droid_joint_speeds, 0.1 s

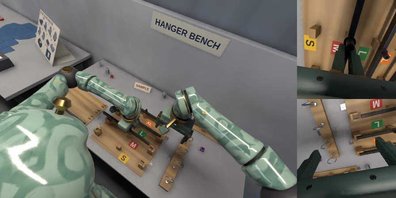R joints 129 31 -103 105 -99 105 -143, 460 -119 250, 0 0 -100, 0 100 0, 110. L joints 99 26 -93 111 120 -105 28, 432 70 100, 0 1 -100, 100 0 0, 9. Torso joints 266. Base. Camera 164 -121 751, 59 26 -76, 54 -83 14

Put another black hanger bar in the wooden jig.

[0.00, 0.01, 0.00, 0.00, 0.00, 0.00, -0.01, 0.00, -0.08, -0.23, -0.03, -0.20, -0.10, 0.05, 0.02, 1.00, 0.000, 0.000, 0.000, 0.00]
